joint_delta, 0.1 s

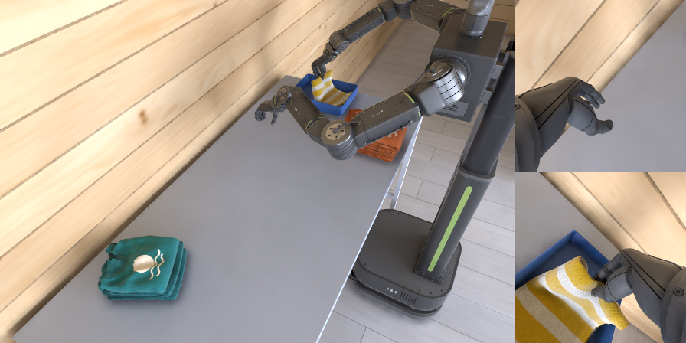R joints 95 38 -123 83 69 -41 60, 616 -217 103, -13 0 -99, 99 1 -13, 3, tips 9 26 104, 19 41 105, 2 42 107, -11 40 103, -24 40 92. L joints 53 41 -59 86 39 -53 35, 645 204 123, 14 -2 -99, -98 17 -14, 32, tips 13 -17 104, 18 -62 105, 4 -62 105, -11 -62 102, -23 -64 92. Torso joints 764. Base. Camera 8 1242 981, 41 -60 -68, -85 -52 -5

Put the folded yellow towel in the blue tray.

R475473503442525520466497t508535484i496481489m502487492r500498499l500501500 L501500500501501499500500t500501500i500500500m500500500r500501500l500500500 B500500500
